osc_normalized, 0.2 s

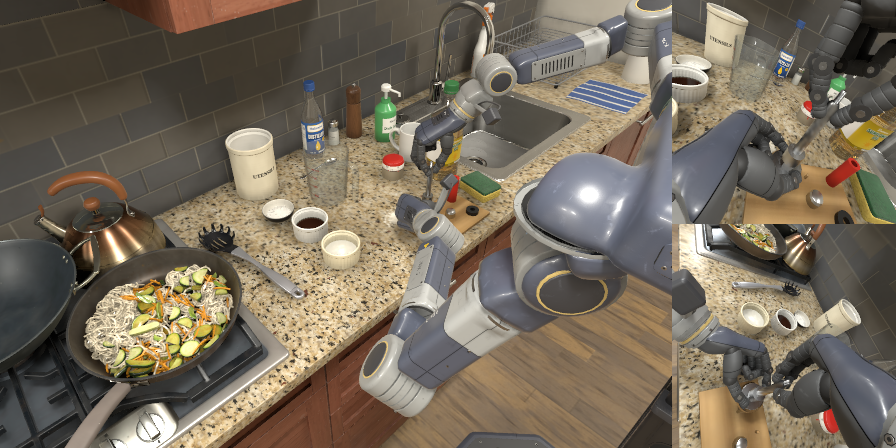R 502 -96 177, 0 0 -100, 65 76 0, 3, tips 13 36 124, 23 53 125, 6 54 124, -10 40 58, -21 40 53. L 504 -93 80, 23 -84 -49, -97 -26 -1, 17, tips 18 -24 125, 16 -68 125, 6 -44 70, -10 -41 62, -21 -40 56. Base. Camera -38 622 759, 60 -48 -64, -66 -75 -4

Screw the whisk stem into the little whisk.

[-0.003, 0.010, 0.001, 0.002, 0.004, -0.379, 1.00, 0.000, 0.000, 0.000, 0.000, 0.000, 0.000, 0.000, 0.000, 0.000, 0.000, 0.000, 0.000, 0.000, 0.000, 0.000, 0.000, 0.000, 0.000, 0.000, 0.000, 0.000, 0.68, 0.006, 0.007, -0.005, 0.000, 0.000, 0.000, 0.000, 0.000, 0.000, 0.001, 0.000, 0.006, 0.000, 0.000, 0.000, 0.000, 0.000, 0.000]
